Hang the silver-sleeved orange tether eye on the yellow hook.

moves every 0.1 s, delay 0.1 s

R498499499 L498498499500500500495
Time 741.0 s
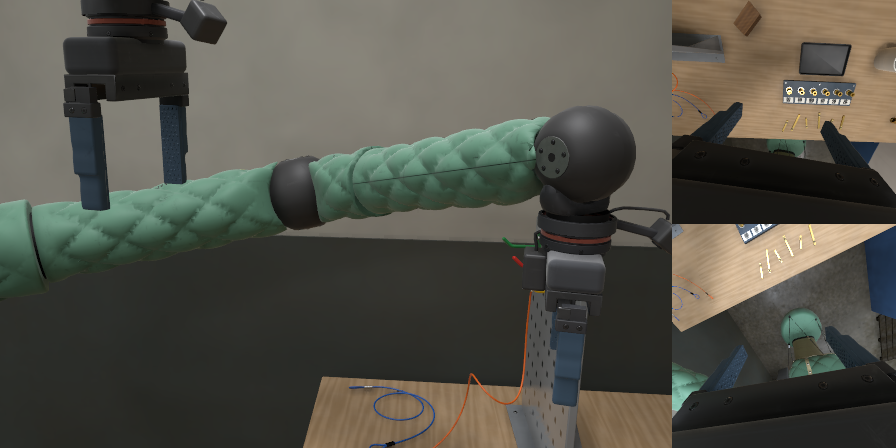C514 R458528390500600500470500404110e413494274 L557575397500600500471500404110e485547497

L497499505500500497500
L497501514499499493485
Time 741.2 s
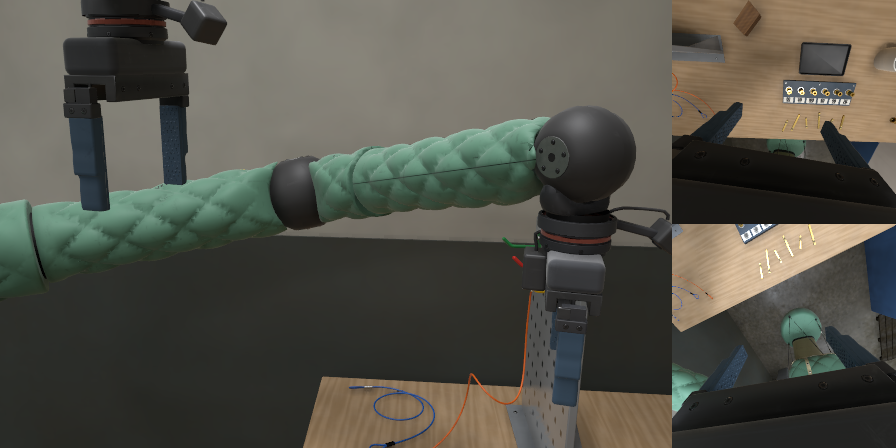C514 R458528390500600500470500404110e413494274 L557575397500600500471500404109e485547497

L496503526497499488500
L495504535497499485490
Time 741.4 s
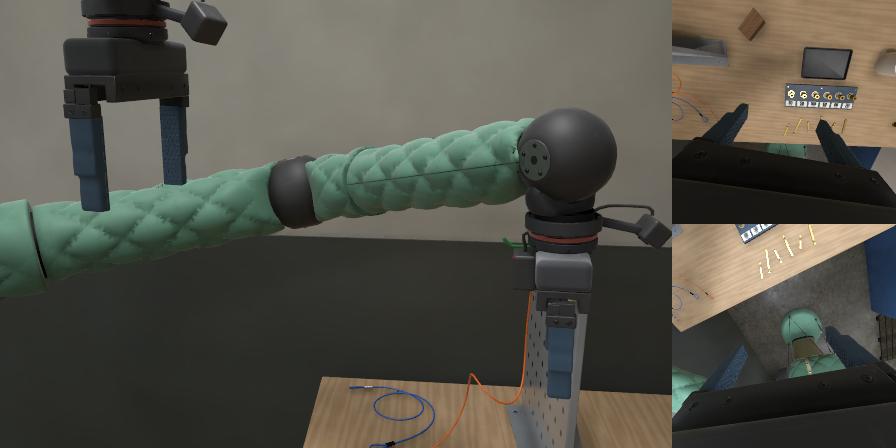C514 R458528390500600500470500404110e413494274 L557576401507600499472501404095e484548502

L496504541497498483500
L497504540496498482491e477512548
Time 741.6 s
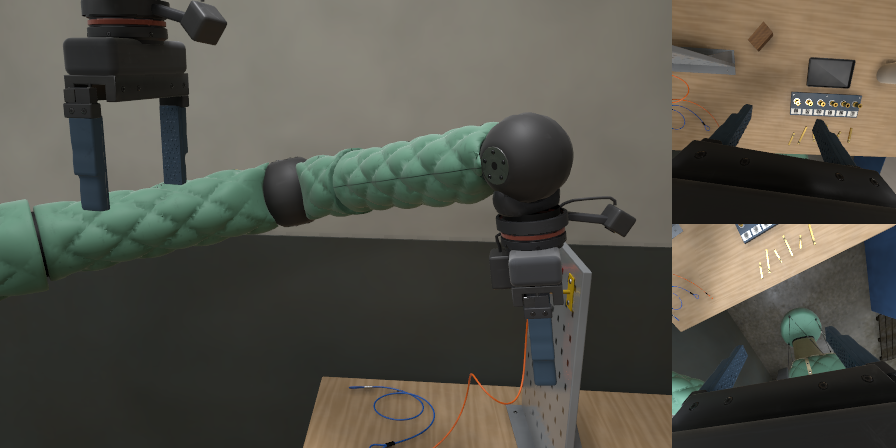C514 R457528390500600500470500404110e413494274 L556577409519598497472502404085e480550512

L497505540496498481500e474511548
L498504540496498481490
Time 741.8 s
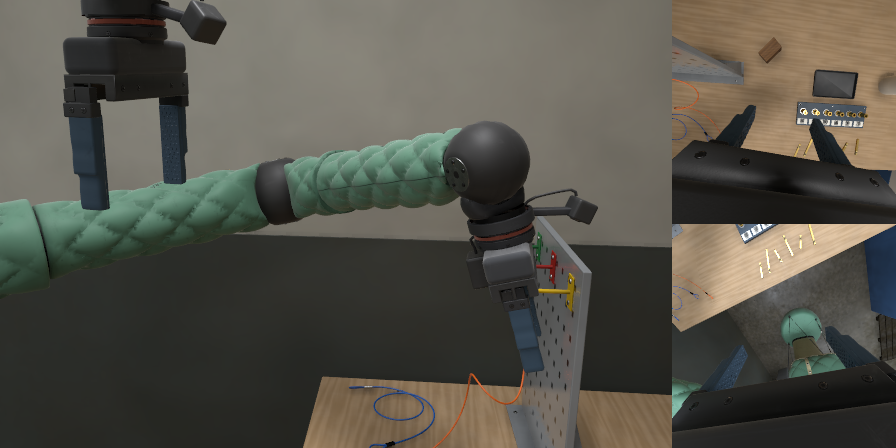C514 R457528390500600500470500404110e413494274 L556578418532595494474502403076e475552523

L499503539497498482500
L500503541497498482490
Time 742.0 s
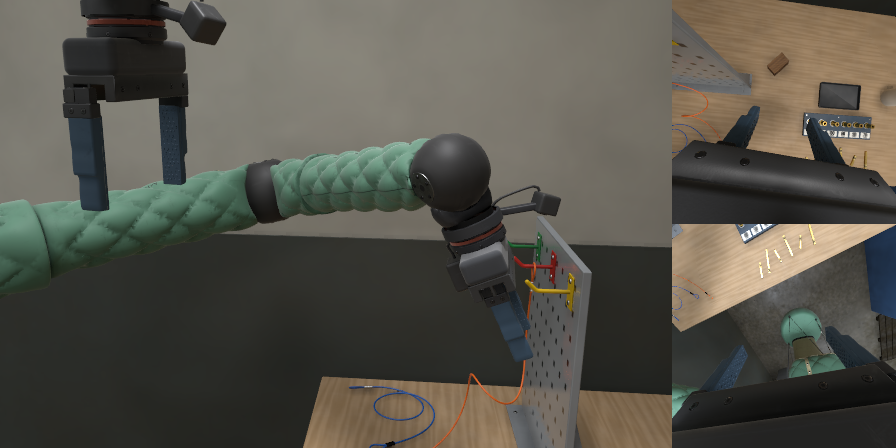C514 R457528390500600500470500404110e413495274 L556579426545589492476503403066e468554534

L500504541496499482500
L501504542496499482491e467514537
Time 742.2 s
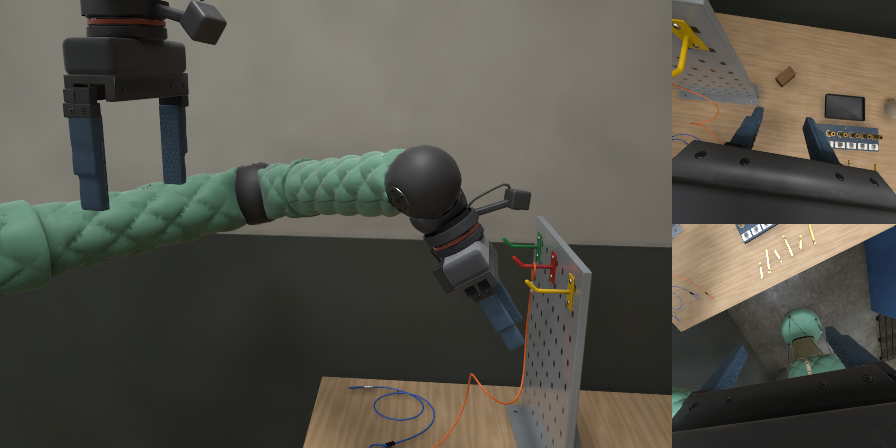C514 R458528390500600500470500404110e413495274 L556581435556582491478504403056e461558543

L502503541496498482500e466512535
L502503542496498482493
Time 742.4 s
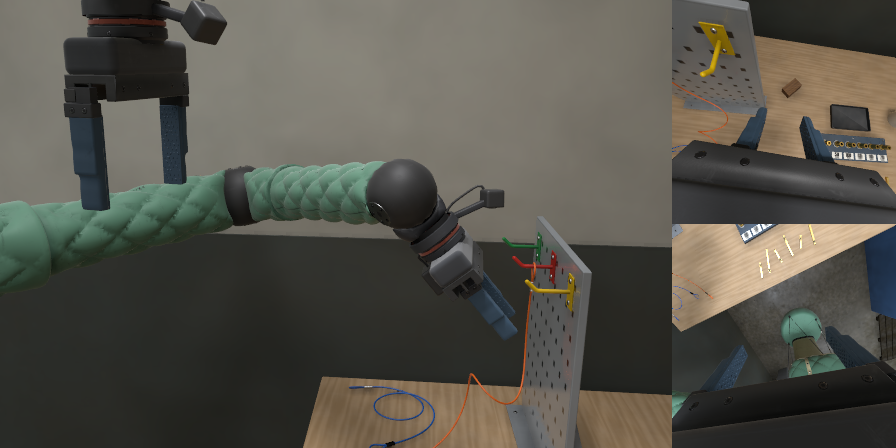C514 R458528390500600500470500404110e413495274 L557582445567574489480504402047e454560552

L503502540497498482500
L504502541497498482500
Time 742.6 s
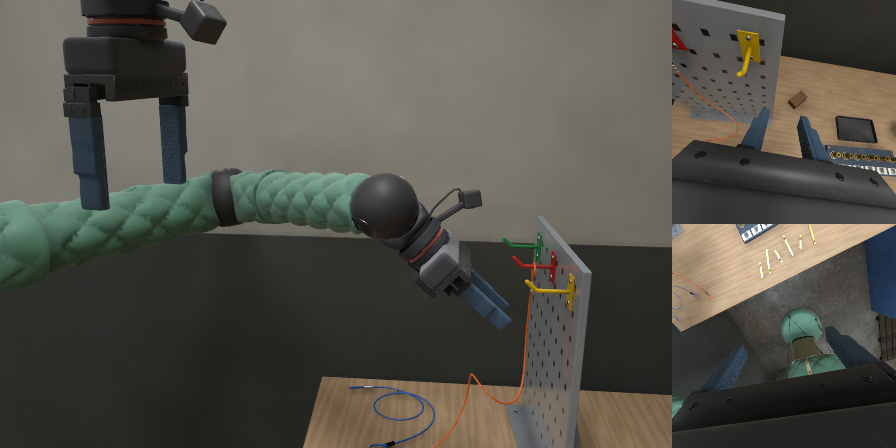C514 R457528390500600500470500404110e413495274 L558583454576564488481503402040e445563560

L504502542496498481500
L505502543496498481500
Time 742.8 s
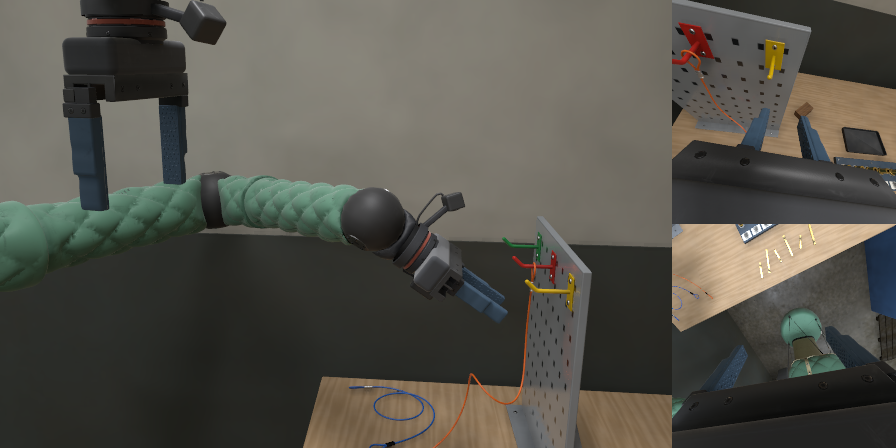C514 R457528390500600500470500404110e413495274 L559583460582556488483504402040e438566567

L505502542496498481500
L506501541497498481500
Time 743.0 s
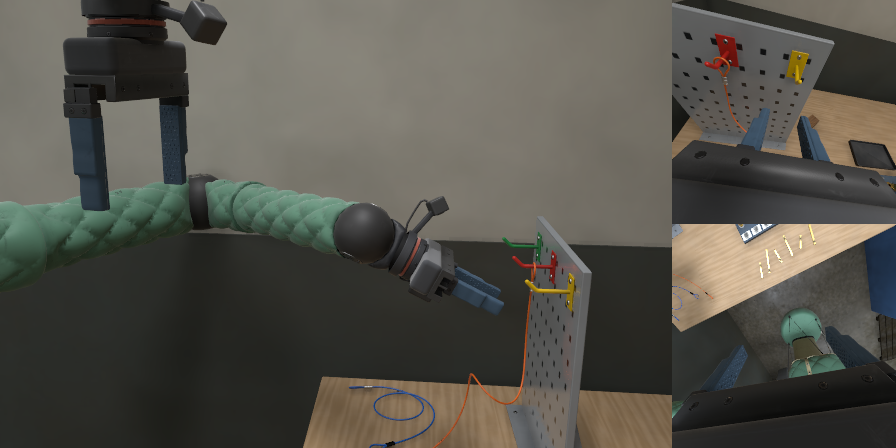C514 R457528390500600500470500404110e413495274 L561584472591541488485502401040e430568572

L506501540497498482500
L507501538497499482500
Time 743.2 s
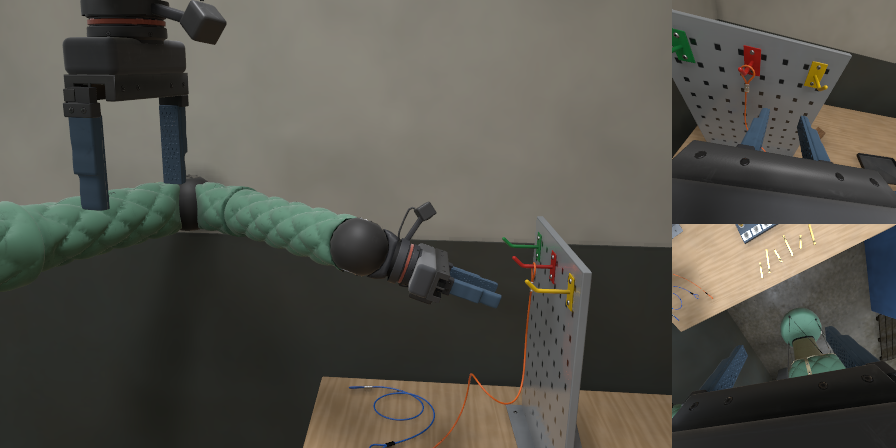C514 R457528390500600500470500404110e413495274 L562585480595528488487502401040e423569576

L506501532497499485500
L504500525498499489500
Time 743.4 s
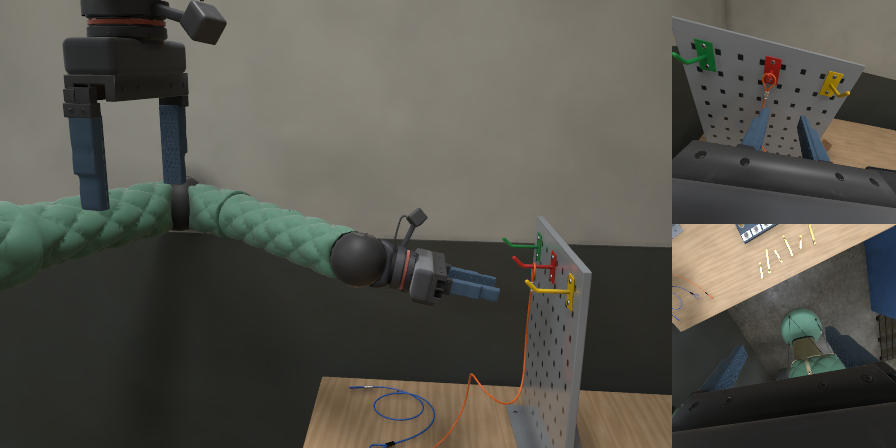C514 R457528390500600500470500404110e413495273 L564586489598516488488501401040e417570579

L502499514499499493500
hold
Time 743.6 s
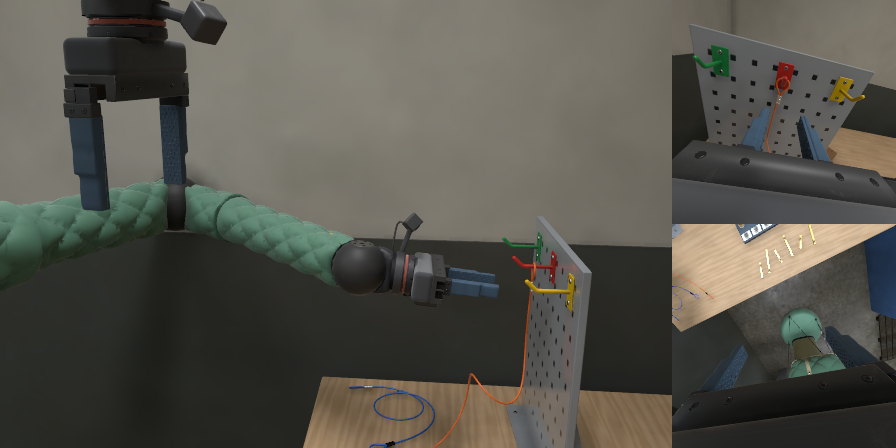C514 R458528390500600500470500404110e413495273 L565586493599509489489500401040e414570580

L498498500500500499500
hold
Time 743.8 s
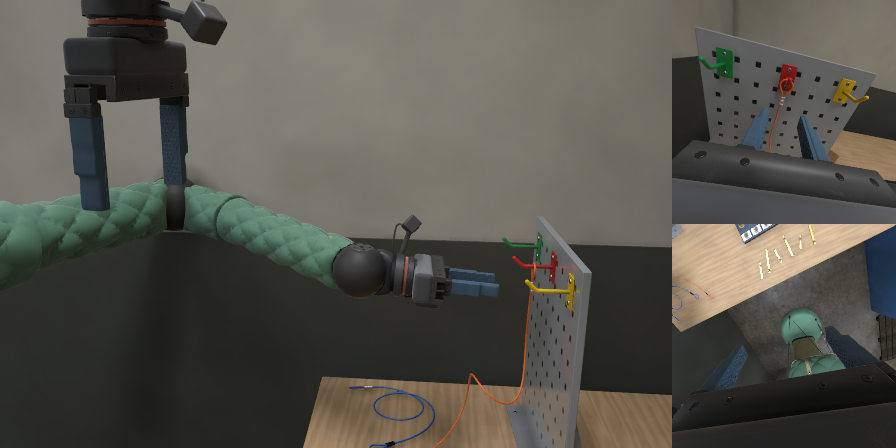C514 R458528390500600500470500404110e413495273 L565586494599507489489500401040e414570581

hold
hold
L508499500
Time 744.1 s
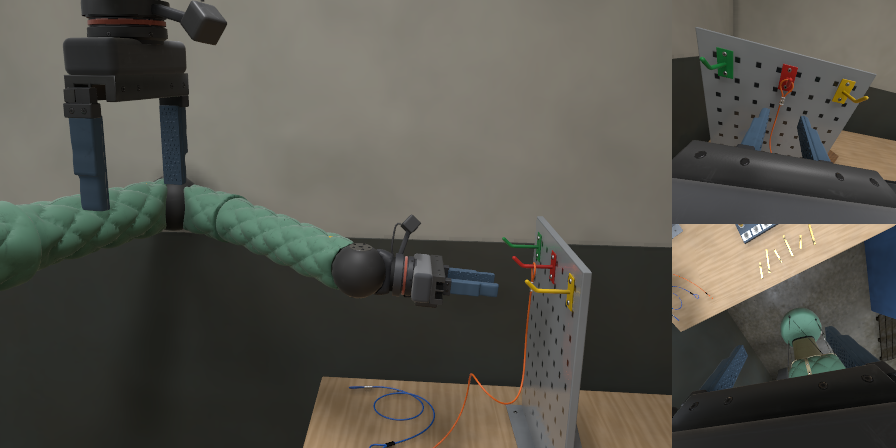C514 R458528390500600500470500404110e413495273 L565586494599507489489500401040e414570581

L519499500500500500494
L527500499e527504487
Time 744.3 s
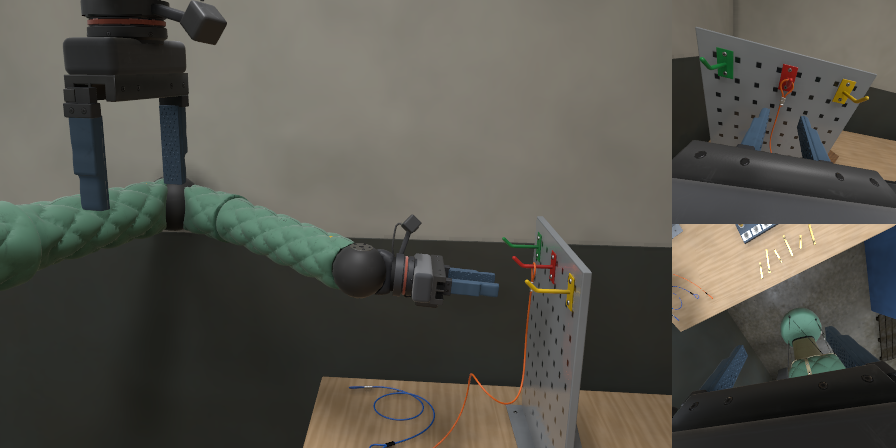C514 R457528390500600500470500404110e413495274 L566586494599507489489500401040e414571580

L528500498500500500488e527503486
L523499498
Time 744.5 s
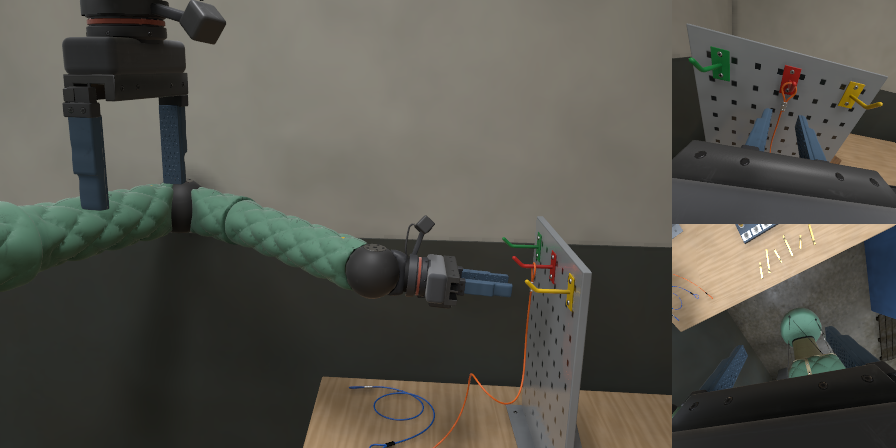C514 R457528390500600500470500404110e413495273 L571586494599507489489500401034e419571578

L517499498500500500494
L510498499
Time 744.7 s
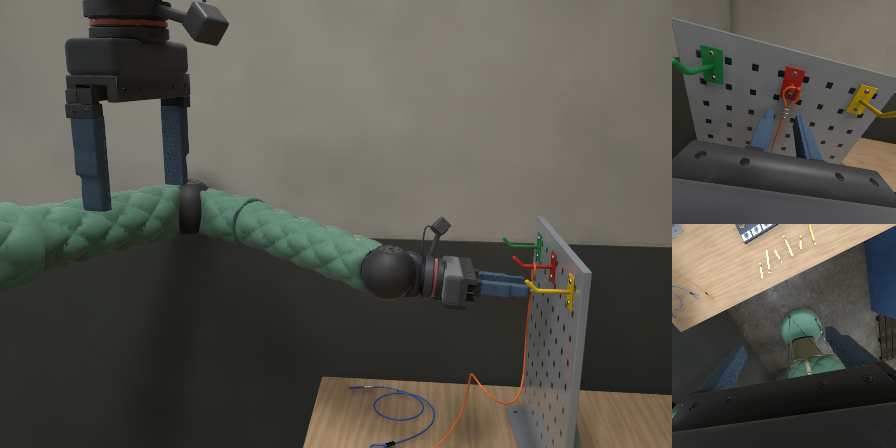C514 R458528390500600500470500404110e413495274 L578587494599507489489500401028e423572576

L504497499
L501498499
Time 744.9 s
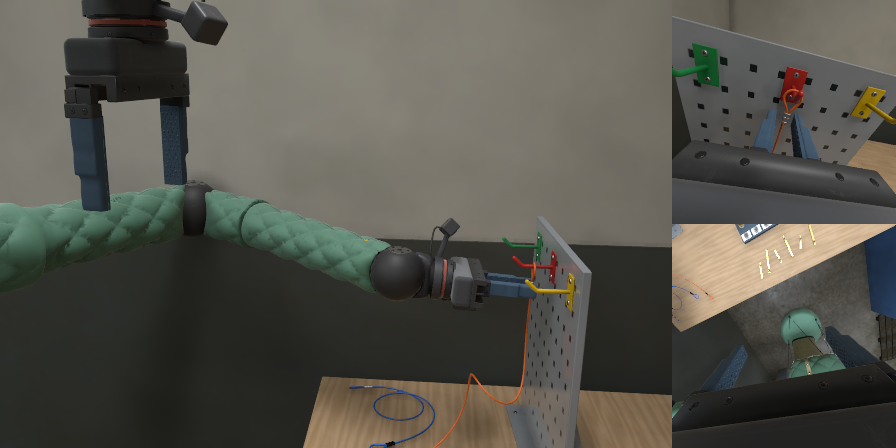C514 R458528390500600500470500404110e413495273 L581587494599507489489500401022e425572575

hold
L499498499
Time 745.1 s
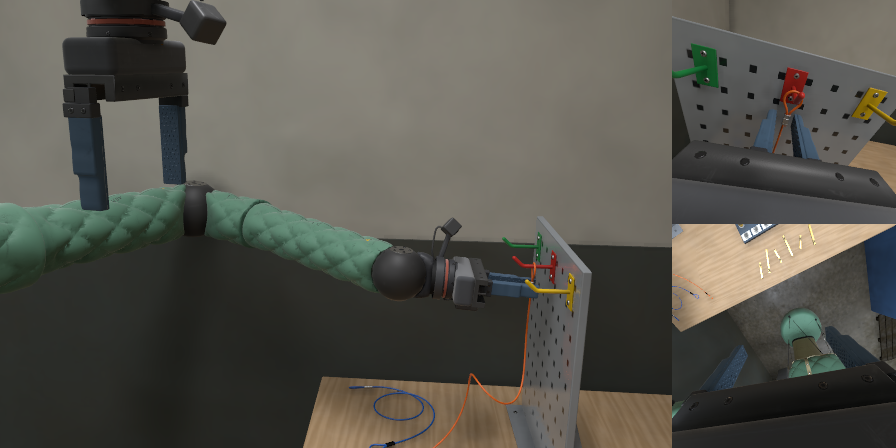C514 R457528390500600500470500404110e413495273 L582587494599507489489500401022e425572575

L498497500500500499478
hold
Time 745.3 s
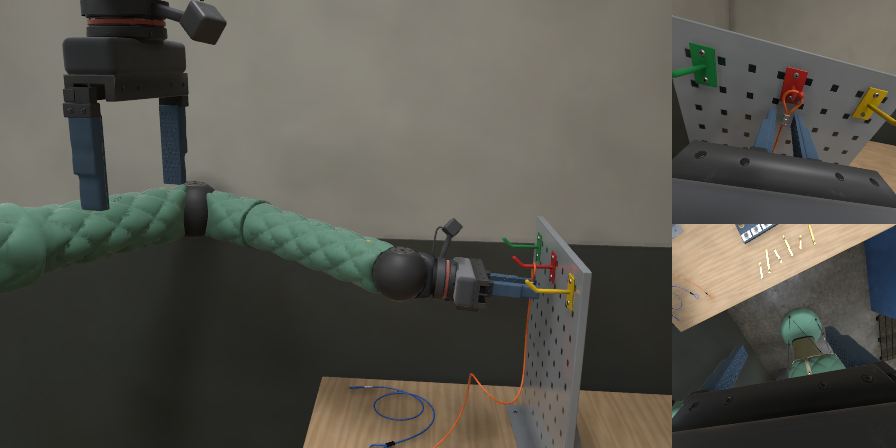C514 R458528390500600500470500404110e413495273 L582587493599507489489500401022e425572575

hold
hold
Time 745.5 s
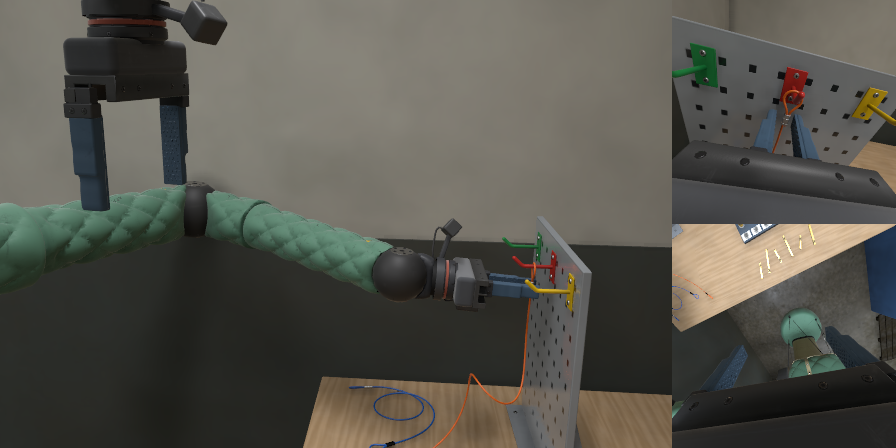C514 R458528390500600500470500404110e413495273 L582587494599507489489500401019e425572575

L499498499
hold
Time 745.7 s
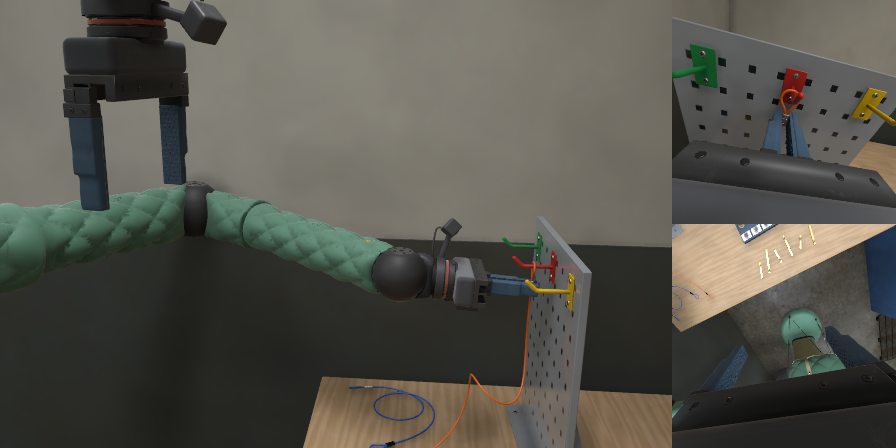C514 R457528390500600500470500404110e413495273 L582587493599507489489500401008e425572575

hold
hold
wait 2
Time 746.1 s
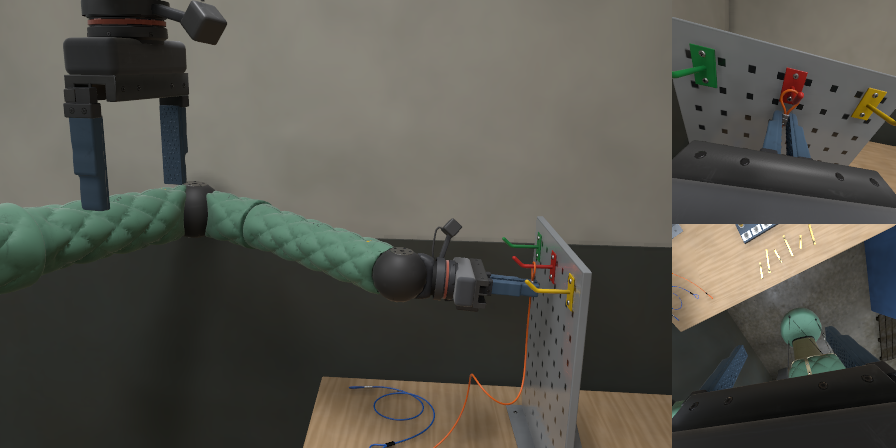C514 R458528390500600500470500404110e413495274 L582587493599507489489500401008e425572575

L497497499
L497496499
hold
